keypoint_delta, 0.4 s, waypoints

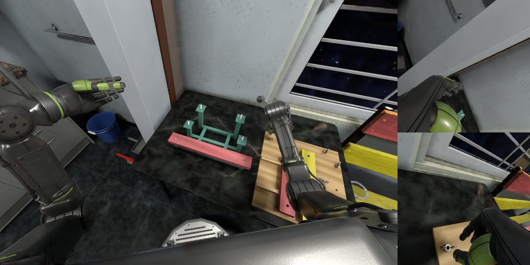R 377 584 460, -1 100 0, 92 1 40, 9, tips 15 30 125, 15 63 127, 7 44 74, -10 40 66, -22 40 60. L -217 234 352, 87 11 49, 49 -40 -78, 96, tips 15 12 123, 21 -106 124, 4 -106 125, -13 -107 122, -28 -104 102. Base. Head -8 52. Camera 667, 0 79 61, 100 0 0

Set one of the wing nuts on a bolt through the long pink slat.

R501522503490499501509500499t500495500i500506500m500500500r500500500l500500500 L500500500500500500500500501 B500500500
